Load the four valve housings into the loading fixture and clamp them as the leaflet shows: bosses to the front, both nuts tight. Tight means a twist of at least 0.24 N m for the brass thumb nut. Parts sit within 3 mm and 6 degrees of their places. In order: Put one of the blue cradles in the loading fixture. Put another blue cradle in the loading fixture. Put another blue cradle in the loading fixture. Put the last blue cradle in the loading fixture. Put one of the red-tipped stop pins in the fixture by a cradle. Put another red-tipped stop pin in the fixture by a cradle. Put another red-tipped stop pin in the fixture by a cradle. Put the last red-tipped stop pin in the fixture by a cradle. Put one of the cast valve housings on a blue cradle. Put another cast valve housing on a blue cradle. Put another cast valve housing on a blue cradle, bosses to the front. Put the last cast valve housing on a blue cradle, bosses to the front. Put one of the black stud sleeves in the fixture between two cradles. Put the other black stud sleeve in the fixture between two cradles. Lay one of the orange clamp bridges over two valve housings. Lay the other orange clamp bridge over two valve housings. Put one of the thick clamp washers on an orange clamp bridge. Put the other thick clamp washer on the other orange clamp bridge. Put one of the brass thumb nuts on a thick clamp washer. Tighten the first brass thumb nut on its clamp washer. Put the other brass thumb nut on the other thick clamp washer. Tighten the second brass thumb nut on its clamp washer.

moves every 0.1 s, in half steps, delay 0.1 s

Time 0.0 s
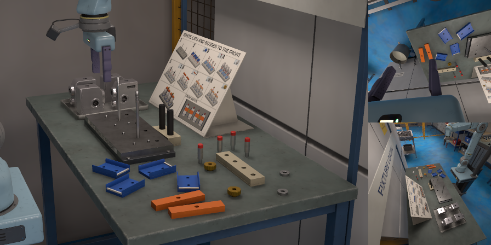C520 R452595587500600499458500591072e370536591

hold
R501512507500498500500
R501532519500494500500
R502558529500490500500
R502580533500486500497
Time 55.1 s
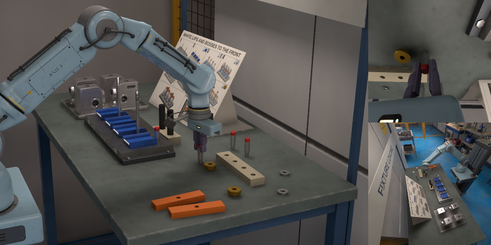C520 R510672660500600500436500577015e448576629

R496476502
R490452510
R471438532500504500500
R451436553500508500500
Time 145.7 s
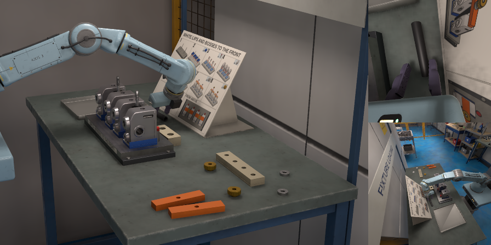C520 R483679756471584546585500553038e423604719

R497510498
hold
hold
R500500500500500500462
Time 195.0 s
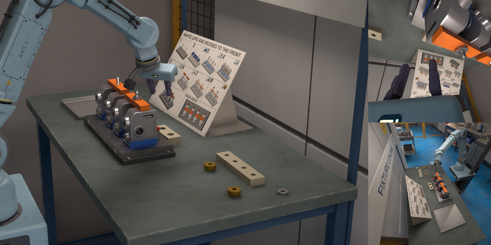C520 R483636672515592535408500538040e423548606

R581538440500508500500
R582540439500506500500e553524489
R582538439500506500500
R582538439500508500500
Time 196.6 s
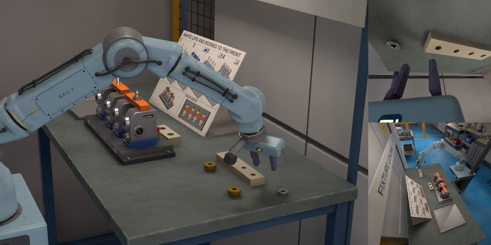C520 R554669620522592532417500556040e470587588

R549524464501502498500
R534516473
R523510483500502500500
R511504493
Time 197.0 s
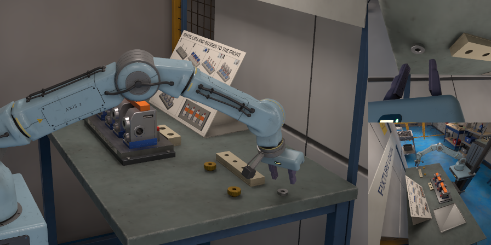C520 R562673613522592532418500557040e475597586

hold
hold
hold
R494510499
R489520496
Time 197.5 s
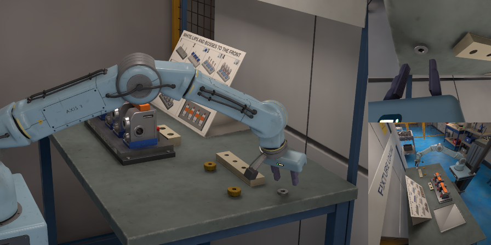C520 R562673613522592532418500558040e475597585

R491522495
R497518498
R500520500
R503522499
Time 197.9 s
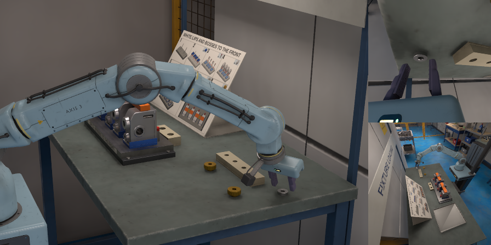C520 R561678612522592532418500558040e475598585

R504516498
R504510498
hold
hold
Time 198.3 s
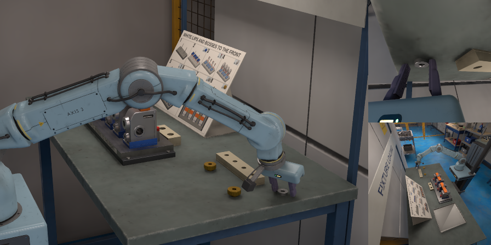C520 R561681612522592532418500558040e476600584

R500500500500500500460
hold
R500500500
hold
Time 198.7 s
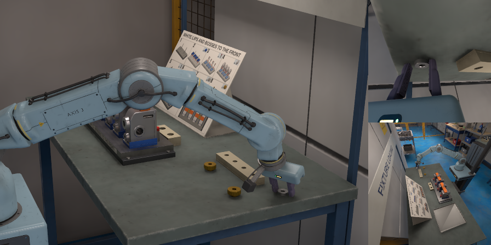C520 R561681612522592532418500558027e476600584

hold
hold
hold
hold
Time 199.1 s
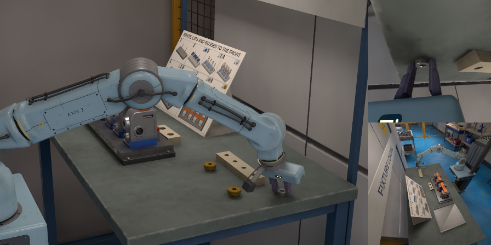C520 R561681612522592532418500558026e476600584

R496476502
R491452508
R470442529500494500500
R448450551500488500500
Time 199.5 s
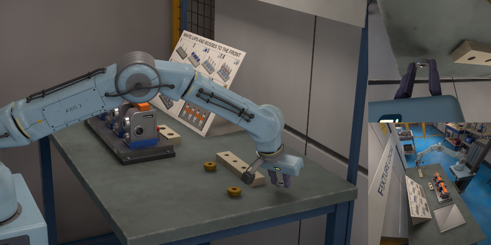C520 R557672616522592533417500555026e473593585

R431460567500484500500
R426468573500482500500
R426474573500480500500
R426472573500480500500e461452531
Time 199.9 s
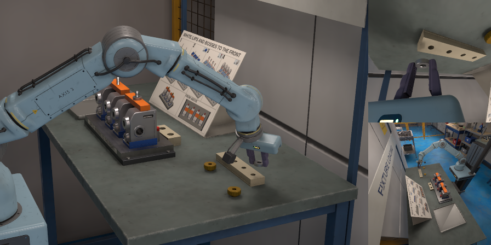C520 R541664632518592535410501543026e465579590

R425472574499478502500
R425474574499476502500
R426474573500474500500
R424472572500472500500
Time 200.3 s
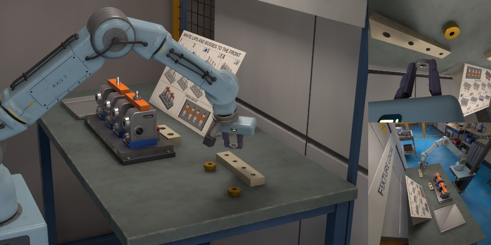C520 R525658647511592537404501526026e457571596

R427472571500472500500
R426472573500472500500
R427474571501472503500
R427472571499470502500
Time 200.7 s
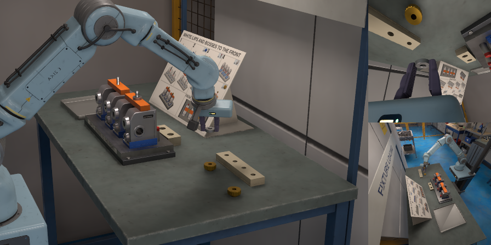C520 R509653663502592539400500505026e451565601

R426472573500470500500
R425472570500470500500
R426474568500472500500
R427472571500472500500
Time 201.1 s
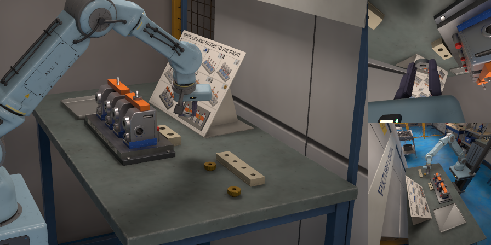C520 R495647676495592538401501486026e445562606

R426472573502472501500
R427474571502472501500
R428474569500472500500
R424472572500472500500
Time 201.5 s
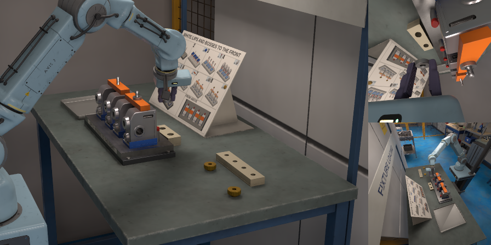C520 R477641694486592537407501463026e441561613

R427472571500476500500
R428472569500476500500
R424472572500476500500
R427474571500478500500
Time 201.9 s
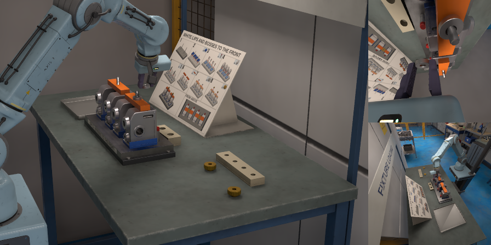C520 R461635709480592533415501447026e436562621

R430474568500482500500
R431474567500484500500
R440480556500488500500
R453486545502490501500
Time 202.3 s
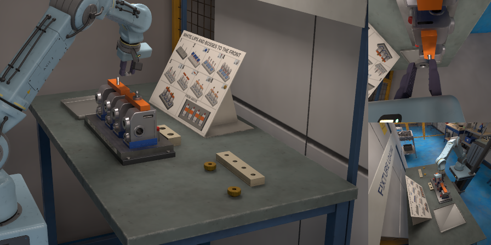C520 R447630722476592531422500438026e432564631

R468490532502494501500
R479494520500496500500
R491498508
R498498503
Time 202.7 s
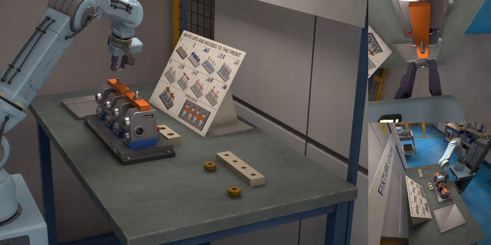C520 R444629726475592530423500436026e430566634

hold
hold
R501510498
R499520497498500499500
R499524497
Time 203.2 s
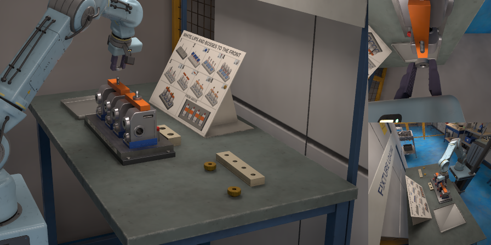C520 R444630726475592530423500436026e430566634

R500522500
R502522501
R500522500
hold
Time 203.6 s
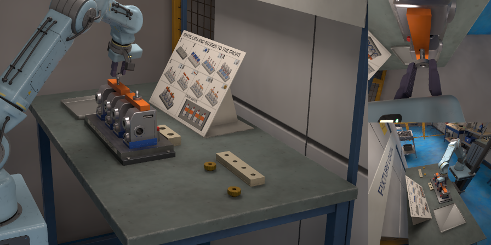C520 R444635726476592529423500436026e431567635

R501504498
hold
R500500500
R500502500
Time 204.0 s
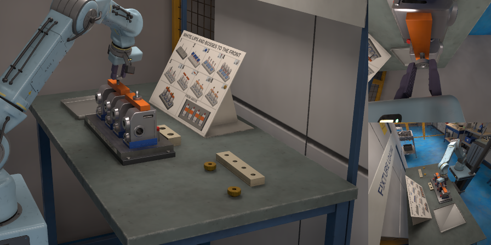C520 R444636725476592529423500436026e431567635

R500510500
R500518500
R500520500
R500518500
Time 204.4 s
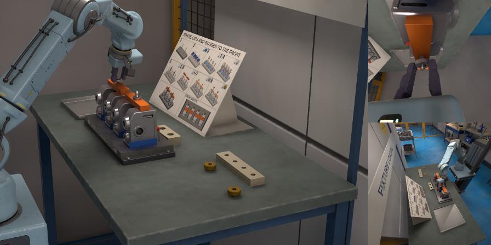C520 R444639725476592529423500436026e432568636

R500512500
R500508500500502500510
R500502500500502500508
hold
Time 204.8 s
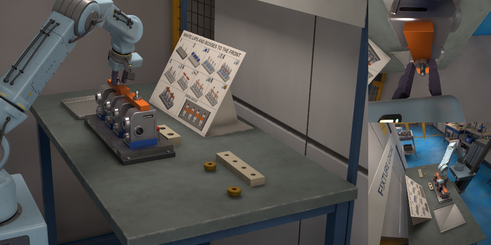C520 R444641725476592530423500436036e432569636

hold
hold
hold
R503480490
R510458478498500499512e489476482
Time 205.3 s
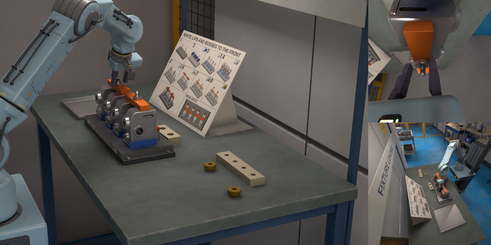C520 R444640725476592529423500436034e432568635

R531454451e495468465
R549468427497498498500
R562480413495500497500
R563484412493500496500
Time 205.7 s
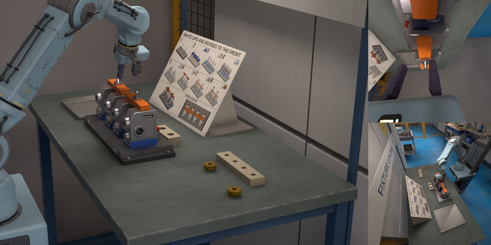C520 R453632711477593527423500436046e432561625

R564486410494500494500
R565490408494500494500
R562504409491500495500
R563520412491500495500
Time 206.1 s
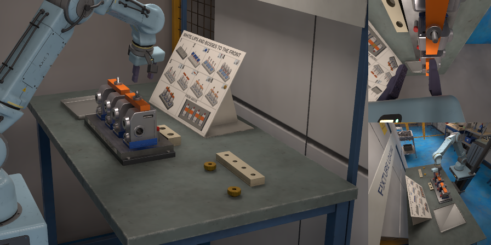C520 R467631691481596523423500436046e434557614

R563532414492500493500
R561536415492500493500
R558540416492498493500
R561542415492498493500
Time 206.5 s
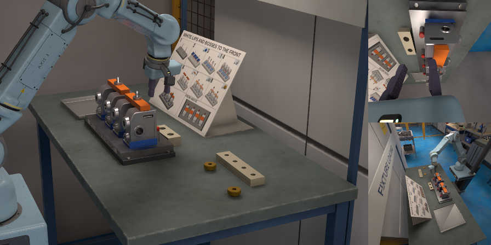C520 R480638673486597517423500436046e437556607

R562542413492500493500
R561542415491502495500
R560542417492500493500
R561542415492500493500
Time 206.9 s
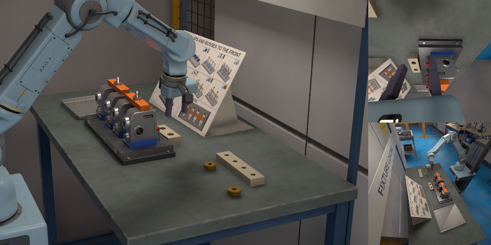C520 R493647654490599512423500436046e443559600

R558540416492500493500
R561542415492500493500
R561540415492500493500
R562540413494500494500
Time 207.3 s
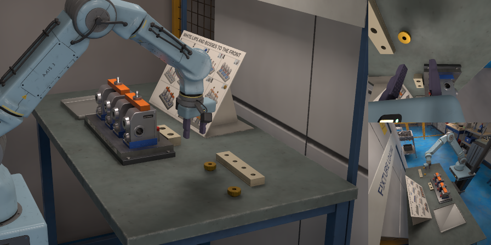C520 R506656635495600506423500436046e449563595

R558540416494500494500
R558540416493500496500
R558538420495500497500
R557538422496500495500
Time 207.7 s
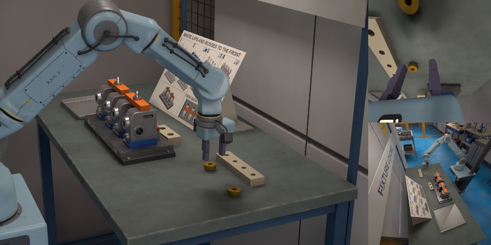C520 R521666615498600502423500436046e457569588

R545532434496500495500
R535524447
R526518462
R515512478498500499500
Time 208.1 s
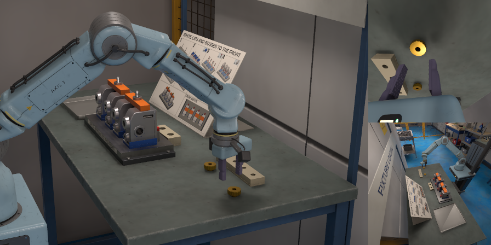C520 R527671605499600500423500436046e462575583

R508504491
hold
hold
R500500500
R500504500
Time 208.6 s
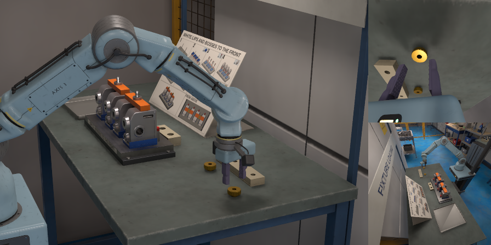C520 R528671604500600500423500436046e462576583

R503516499
R505528499
R505536499
R503534499
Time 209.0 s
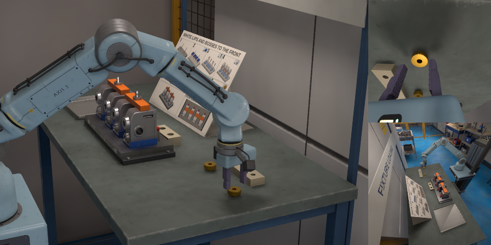C520 R529676604500600500423500436046e465579583

R502524501
R504512505
hold
hold
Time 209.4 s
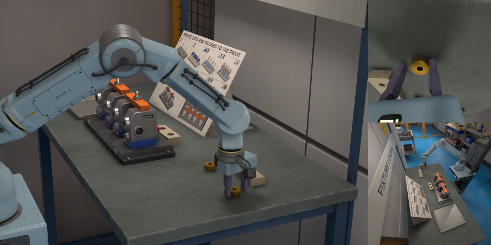C520 R530680604500600500423500436046e466581583

R501500498501500498460
R501500498500500500460
R500500500500500500460
hold
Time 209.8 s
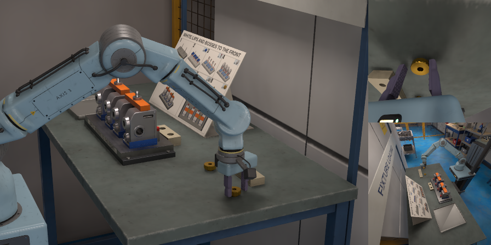C520 R530680604500600500423500436046e466581583

hold
R498500499500500500462
hold
R500500500
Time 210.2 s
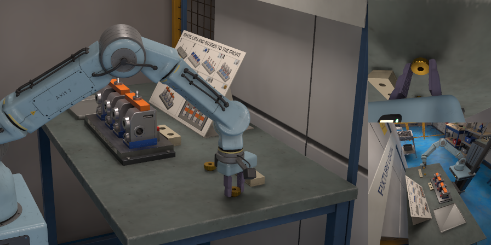C520 R529680604500600500423500436033e466581583

hold
hold
hold
R496476502
R492452509500498500500
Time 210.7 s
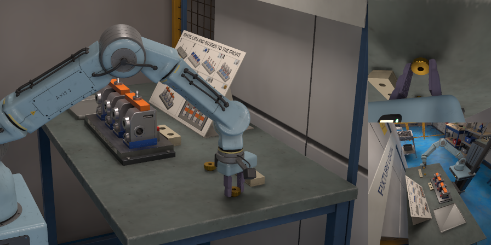C520 R529678604500600500423500436032e465580583

R475438532500494500500
R456440553500490500500
R444444569500486500500
R439454573500482500500
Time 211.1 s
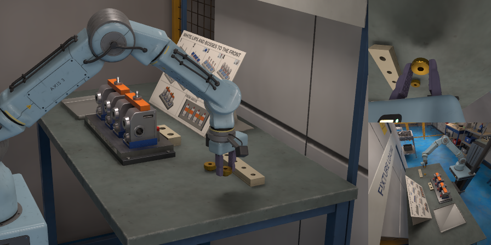C520 R519664616501600500429501429032e457570587

R437460577501480503500
R438458575501478503500e459464534
R439458573500476500500e458466533
R438458575500476500500
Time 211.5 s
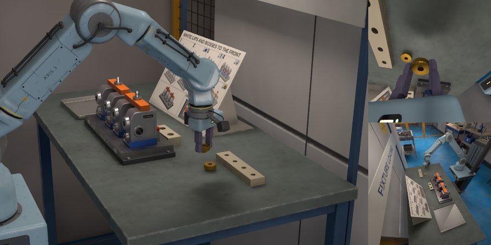C520 R508657631500600500440500420032e448562594

R437456577500474500500
R437456577500474500500
R438458575500474500500
R438458575499474502500
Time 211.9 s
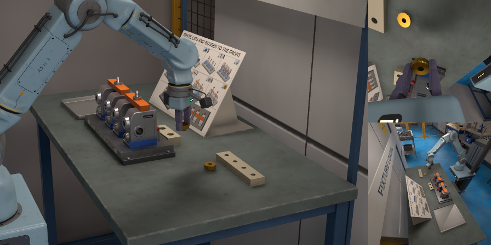C520 R494647647500600500457500410032e440556599

R438458575501474503500
R439458573502476501500
R438458575500476500500
R438458575500478500500
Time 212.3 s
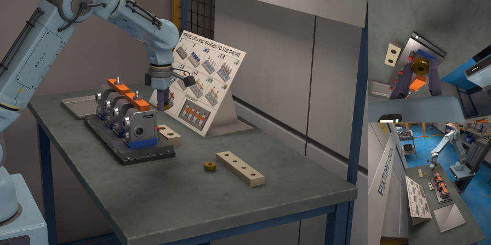C520 R479637666500600500477500403032e434553605

R439460573500480500500
R442462568500482500500
R451468562500486500500
R462478550500492500500
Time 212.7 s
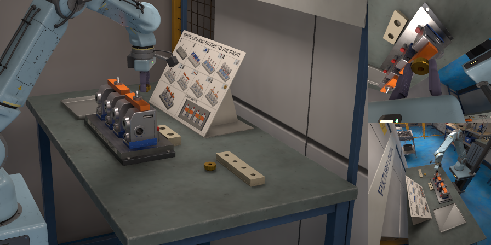C520 R468630678500600500488500401032e429553611

R474486533500494500500
R482492520
R490496510
hold
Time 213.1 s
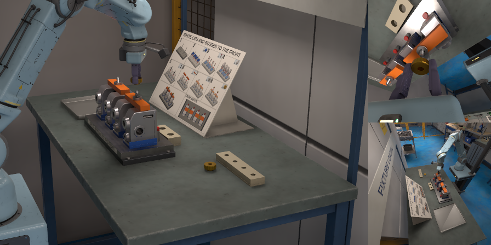C520 R464628684500600500491500400032e428553614

hold
hold
hold
R503508499
R504518500500498500500
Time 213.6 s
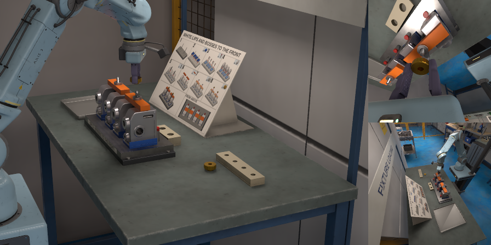C520 R464629684500600500491500400032e428553614

R503524502
R502524501
R500520500
R500518500
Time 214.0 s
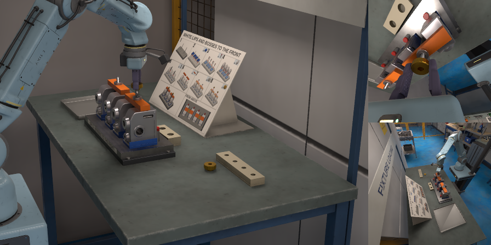C520 R465634684500600500492500400032e430555615

R500516500
R500514500
R500512500
R498508499
